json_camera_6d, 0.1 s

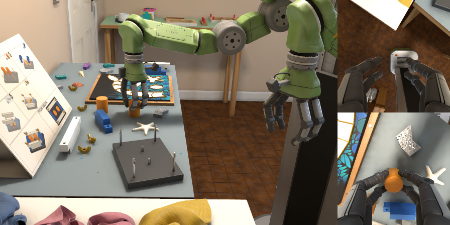R -117 -28 1187, -3 91 40, 53 36 -77, 19, tips 18 -17 146, 18 18 146, -18 18 146, -18 -18 146. L 268 42 778, -3 91 40, -53 -36 77, 51, tips 18 34 147, 18 -34 147, -18 -34 147, -18 34 147. Base. Camera 500, 3 -91 -40
{"right": {"position": [-0.117, -0.028, 1.187], "rotation": [0.849, -0.188, 0.494, 0.527, 0.358, -0.771], "gripper": 0.019, "thumb": [0.018, -0.017, 0.146], "index": [0.018, 0.018, 0.146], "middle": [-0.018, 0.018, 0.146], "ring": [-0.018, -0.018, 0.146]}, "left": {"position": [0.268, 0.042, 0.778], "rotation": [-0.849, 0.189, -0.494, -0.527, -0.359, 0.770], "gripper": 0.051, "thumb": [0.018, 0.034, 0.147], "index": [0.018, -0.034, 0.147], "middle": [-0.018, -0.034, 0.147], "ring": [-0.018, 0.034, 0.147]}, "base": [0.000, 0.000, 0.000]}

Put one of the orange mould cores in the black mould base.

{"right": {"position": [-0.117, -0.028, 1.187], "rotation": [0.849, -0.187, 0.494, 0.527, 0.358, -0.771], "gripper": 0.000, "thumb": [0.018, 0.001, 0.139], "index": [0.018, -0.006, 0.135], "middle": [-0.018, -0.007, 0.135], "ring": [-0.018, 0.007, 0.135]}, "left": {"position": [0.268, 0.042, 0.778], "rotation": [-0.849, 0.188, -0.494, -0.527, -0.359, 0.770], "gripper": 0.052, "thumb": [0.018, 0.034, 0.147], "index": [0.018, -0.034, 0.147], "middle": [-0.018, -0.034, 0.147], "ring": [-0.018, 0.034, 0.147]}, "base": [0.000, 0.000, 0.000]}
